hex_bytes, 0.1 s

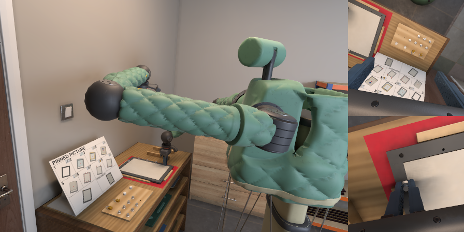R -18 752 1497, 0 100 0, -34 0 -94, 10. L -156 284 1115, 0 100 0, -15 0 -99, 110. Base. Camera 794, 2 25 97, 100 -6 0

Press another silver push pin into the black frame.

800800800800800800C52800800800800800800000800800800
